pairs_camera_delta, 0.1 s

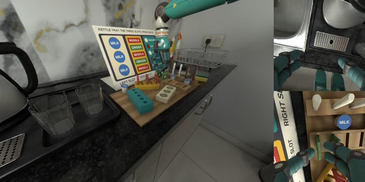R 123 -122 494, 5 89 45, 63 32 -70, 16, tips 0 -17 146, 12 16 147, -12 16 147. L -349 -14 15, 0 86 51, 66 -38 65, 70, tips 0 44 146, 12 -42 147, -12 -42 147. Base. Head -38 30. Camera 215, 0 -87 -50

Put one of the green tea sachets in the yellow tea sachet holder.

R: position x=+0 y=+3 z=+2 rotation rx=+0.0 ry=+0.0 rz=+0.0 grip=-10 thumb thumb_x=+0 thumb_y=+5 thumb_z=+0 index index_x=+0 index_y=-6 index_z=+0 middle middle_x=+0 middle_y=-6 middle_z=+0 | L: position x=+0 y=+0 z=+0 grip=+1 thumb thumb_x=+0 thumb_y=+0 thumb_z=+0 index index_x=+0 index_y=+0 index_z=+0 middle middle_x=+0 middle_y=+0 middle_z=+0 | base forward=+0 left=+0 turn_left=+0.0 | head pan=+0.1 tilt=+0.0
